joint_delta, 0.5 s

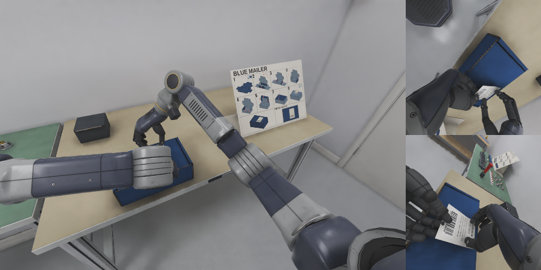R joints -1 77 -35 49 69 -94 -49, 583 36 967, 0 0 -100, 5 100 0, 36, tips 15 21 125, 21 72 125, 4 72 125, -12 73 122, -27 75 109. L joints 16 100 -92 109 58 -86 -85, 507 21 979, 98 -3 -21, 21 1 98, 0, tips 16 -41 123, 21 -53 123, 4 -51 120, -13 -62 122, -28 -64 109. Torso joints 489. Base. Camera 117 -21 1362, 75 -20 -62, -26 -97 0

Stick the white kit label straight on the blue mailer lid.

R506474497513493512493499t500500500i500500500m500499500r500500500l500500500 L502500501499501501498500t501491497i500504498m500503499r500500500l500500500 B500500500
